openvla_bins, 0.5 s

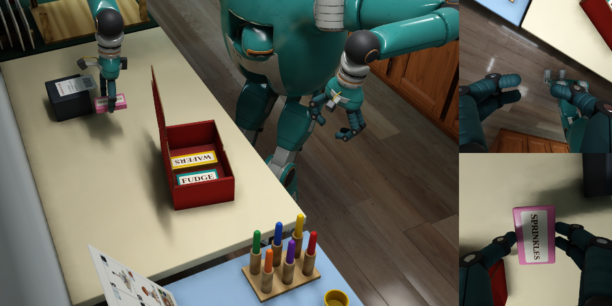R -335 -147 1521, -14 77 62, -29 -63 72, 50, tips 0 -34 145, 12 33 147, -12 33 147. L 240 -54 1295, -15 70 69, -77 -52 36, 36, tips 0 27 130, 12 -26 131, -12 -26 130. Base. Camera 1039, 1 -74 -67

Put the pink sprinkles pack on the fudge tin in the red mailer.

199 90 167 128 130 130 72 128 128 128 128 128 128 128 128 128 128 128 128 128 128 128 73 128 128 128 128 128 128 128 128 128 128 128 128
